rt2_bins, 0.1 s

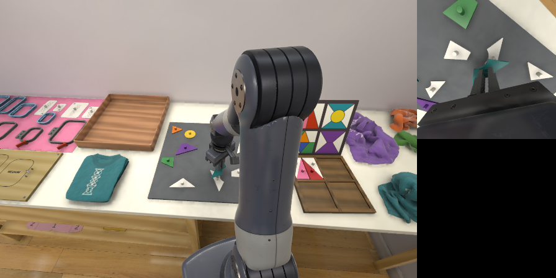R 425 -33 68, 0 1 -100, -48 88 0, 10. Base. Camera 18 131 690, 66 -19 -73, -28 -96 0

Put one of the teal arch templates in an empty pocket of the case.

0 125 109 128 128 128 117 255 128 128 128
